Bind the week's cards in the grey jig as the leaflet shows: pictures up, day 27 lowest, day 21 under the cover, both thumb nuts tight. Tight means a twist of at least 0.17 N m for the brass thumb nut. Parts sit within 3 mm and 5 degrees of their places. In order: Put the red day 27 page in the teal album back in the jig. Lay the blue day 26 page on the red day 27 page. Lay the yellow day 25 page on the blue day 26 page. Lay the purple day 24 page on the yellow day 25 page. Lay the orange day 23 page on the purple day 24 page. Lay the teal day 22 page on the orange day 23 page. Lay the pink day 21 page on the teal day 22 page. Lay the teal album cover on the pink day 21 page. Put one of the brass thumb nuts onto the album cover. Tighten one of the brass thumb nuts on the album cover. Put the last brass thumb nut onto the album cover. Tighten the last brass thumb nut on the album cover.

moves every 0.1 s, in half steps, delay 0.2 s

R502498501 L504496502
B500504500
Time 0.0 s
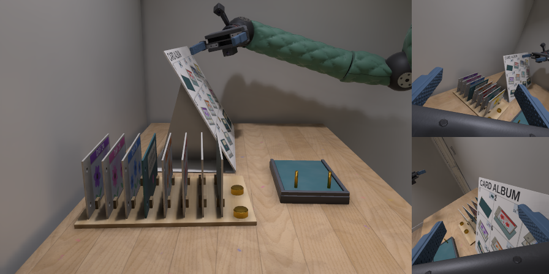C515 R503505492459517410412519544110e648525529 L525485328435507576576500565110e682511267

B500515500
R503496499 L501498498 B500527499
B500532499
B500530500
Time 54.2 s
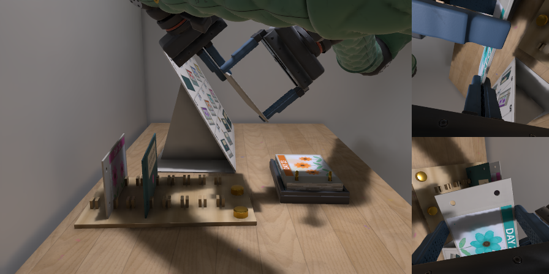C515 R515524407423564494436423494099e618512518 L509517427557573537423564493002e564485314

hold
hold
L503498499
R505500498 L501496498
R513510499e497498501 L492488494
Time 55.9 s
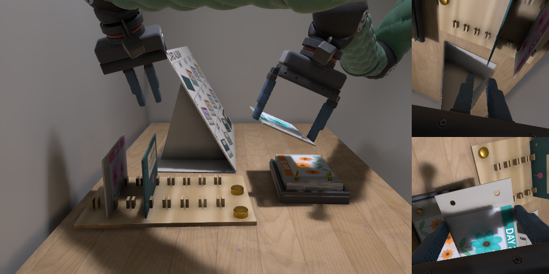C515 R535541412463593498407463500099e622514517 L471529420517591538402519497020e558476315

R542526509499504467500 L454532491501500522500
R536524507502506470500 L475530493501500513500
R534526508502504475500 L491526496499500506500
R524532504500502480500 L499514497
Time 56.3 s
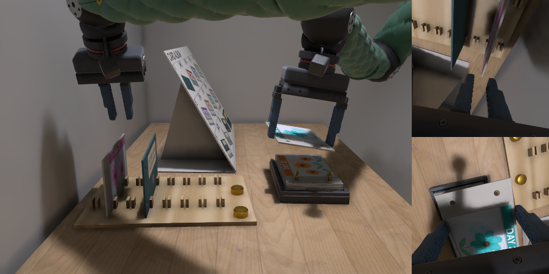C515 R544547415487599499401487504099e624516516 L459536418501592538400502498020e557476317

R515538505499502487500
R510532502e498502495
R506524501501500498500 L502496501
R503510499
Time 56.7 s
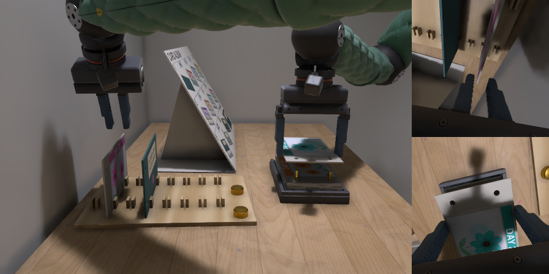C515 R548555416500600499400500505099e626518513 L458539418500593538400500498020e558477318

hold
hold
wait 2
R503500499500502500500 L503512497
R504504502 L503526497
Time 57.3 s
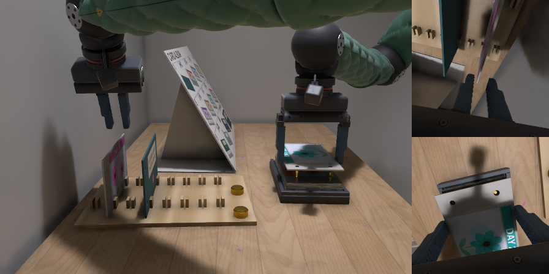C515 R548558416500600500400500505099e627518514 L458539418500593538400500498020e558477318

R504506502 L504534500
R502506501 L503534499
R501510498 L503532499
R501516498 L503526499
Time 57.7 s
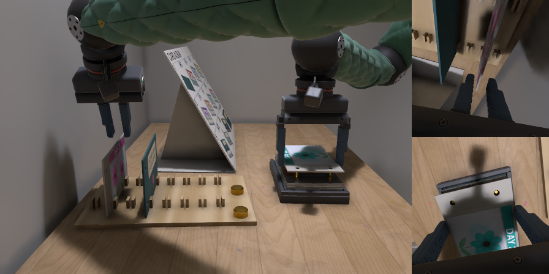C515 R549559416500600499400500506099e628519514 L458544418500593538400500498020e558479319

R503516499 L503514497
R503512499 L503502497501500503500
hold
R501500498 L503496499
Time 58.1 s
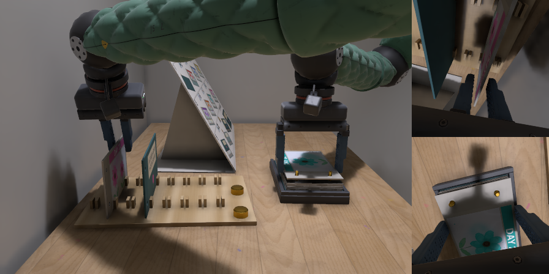C515 R549563416500600500400500506099e629519513 L458551418500593538400501498020e560481321

R501500498
R501500498500500500511 L503496499500500500480
hold
L501496498
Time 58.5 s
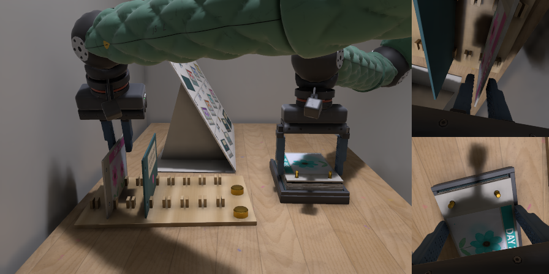C515 R549563416500600500400500506099e629520513 L458551418499592538400499498020e560481321

hold
hold
hold
R503488499 L503488499
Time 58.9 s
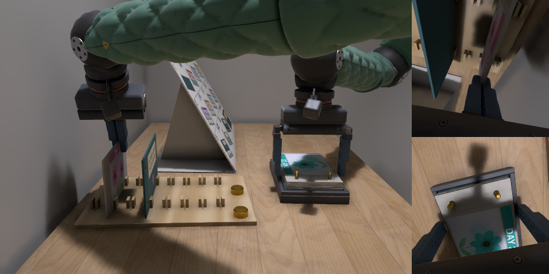C515 R548564416500600500400500506110e629520513 L458551418499592538400500498002e560481321

R503474499 L503474499
R498454499500500504500e480490500 L503456499e486480507
R493436497500500509500e474486504 L503444499e483474504
R483430495501498518500e474484504 L503428503
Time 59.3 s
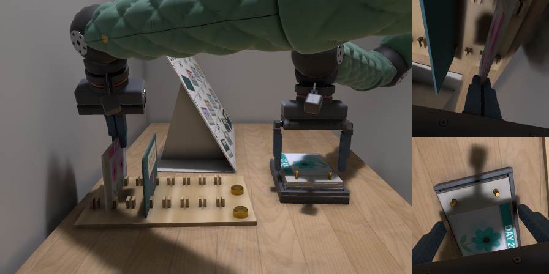C515 R548560416500600499400500506110e629519513 L458547418499592538400499498002e560481320

R474436491500496526500e475486507 L503412508
R470444489500494530500 L511404509500500496500
R468448488501494533500 L529406513500500489500
R468450488500494535500 L553426514502498479500
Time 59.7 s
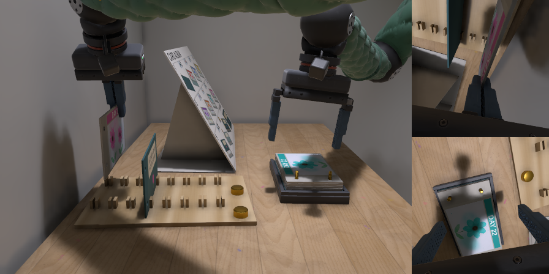C515 R544547415485599499401485504110e625516515 L458531419499592538400500498002e557475316

R468450488500494535500 L577460514502498470500
R469448486500494535500e483486508 L590486513502498466500
R467450486500494535500e483484510 L593494512502498464500
R466448488500494535500e485486509 L593496512503498462500
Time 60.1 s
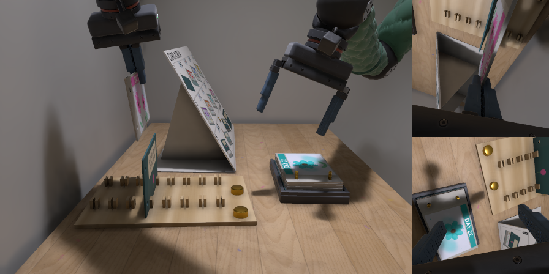C515 R536536412460592498408460500110e623514518 L471519422513591539401516496002e556473314

R468450488500494535500e489490506 L593498512503496462500
R470450489501494533500e489492506 L589496510502496464500
R472452488500496530500e489492504 L586496509502498466500
R472462488499496528500e490494502 L575496508502498470500
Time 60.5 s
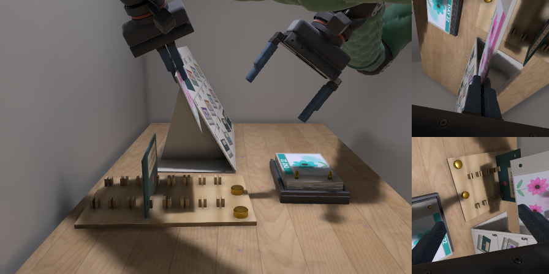C515 R529525410438578496422438496110e620512520 L490518425535584542409541494002e560479313

R470476489499496523500e489496500 L564496508502498475500
R468492493500498515500e489498495 L550496504502498479500
R471504496501498507500 L538496503502500486500
R482508497 L523496501500500491500
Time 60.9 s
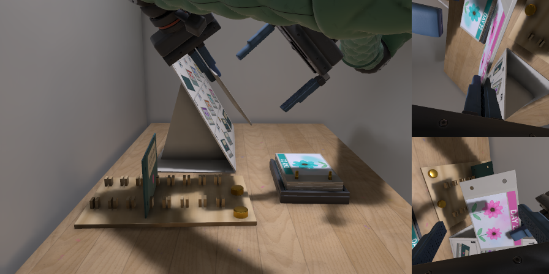C515 R522519408425565494435424494110e619511521 L505518427551574543419559493002e564486312

R494502498499500502500 L511496500500500496500
R501498498
hold
hold
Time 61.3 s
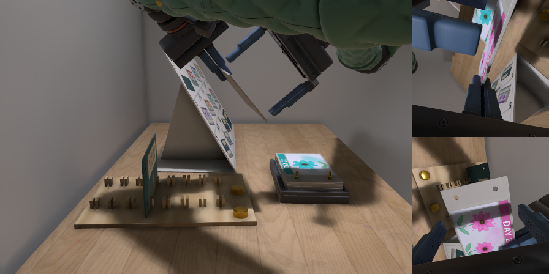C515 R518520407423564493437423494110e618510520 L509517427555571544423564494002e566488312

R494504498 L503498499
R486510496
R484512497
R487510499
R494504498
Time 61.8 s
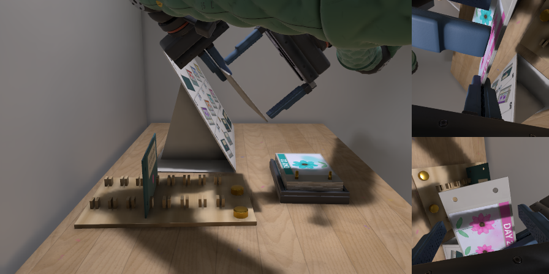C515 R517522407423564493437423494110e618511519 L509517427555571544423564494002e566488312

hold
hold
R503498499503500499475
hold
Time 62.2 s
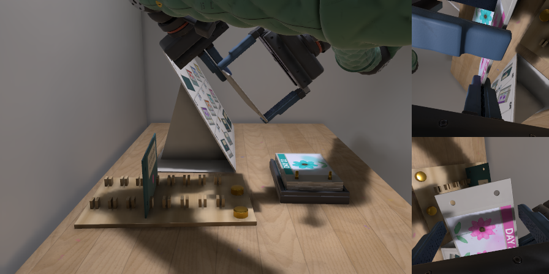C515 R515523407423564493437423494110e618511518 L509517427555571544423564494002e566488312

R501496498500500500500
Re491494500
hold
hold
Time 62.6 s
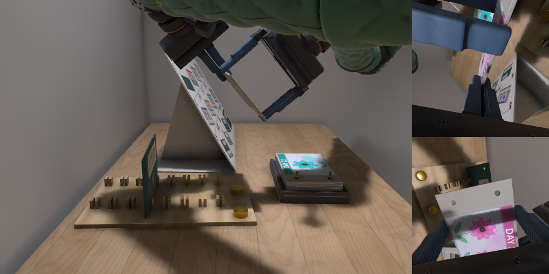C515 R515523407424564494436423493099e617511518 L509517427555571544423564493002e566488312

L503498499500500500518
hold
hold
hold
R504500500 L502494496
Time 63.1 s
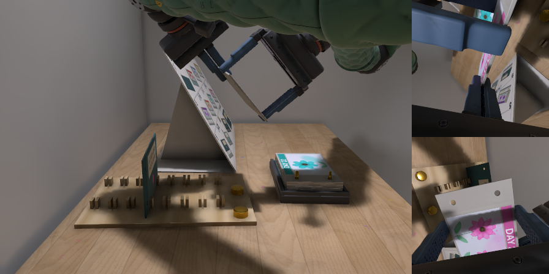C515 R514523407424564494436423494099e617510518 L509517427555571543423564493010e566488312

R513510501 L494488493
R523520501500502496500 L483484488500500504500
R533528505501502487500 L470492485499500513500
R537530505500504480500e503502499 L460506483499502522500
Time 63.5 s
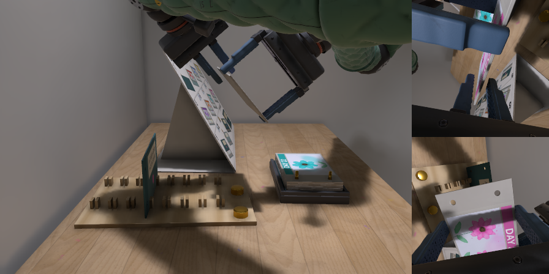C515 R515524407424564494436423494099e618511519 L508517427555571544423564493020e566487312

R540530509499504473500 L453522484498504530500
R542530509501504468500 L447530486496504533500e483478504
R544530510502506466500 L445532487496504535500e483480504
R542530509500506465500 L445532487496504535500e489486506
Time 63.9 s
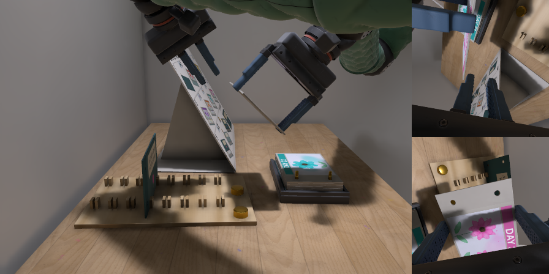C515 R523531409433574495426433496099e621512519 L499518424545579542415552494020e564484310

R542530509500506465500 L446532488496502535500e493490506
R544528510500506465500 L446532488496502535500e493492506
R544528510502506466500 L451528487496504533500e495496507
R544528510502504466500 L455526489497504532500e497498507
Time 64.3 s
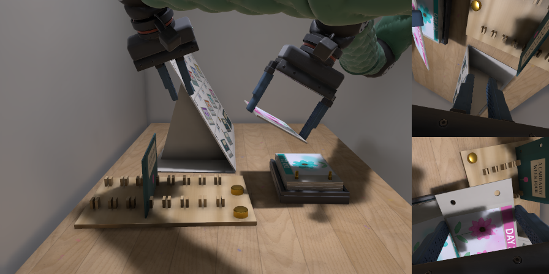C515 R531539411454589498411454499099e621513518 L487526421524589538404528495020e562481309

R544526510499504467500 L460528491497502527500e498500510
R542526509499506467500 L471530492498502521500e499504513
R537524510500506470500 L483528495499500513500e500508515
R534526508500504474500 L493526497e501508518
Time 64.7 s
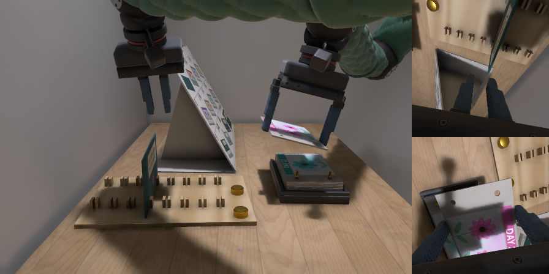C515 R541545414478598499402478502099e623515516 L476533419505593536400506498020e562480308

R526534505501502483500 L500516500501500503500
R516538503500502489500
R508532501501502494500
R504524500
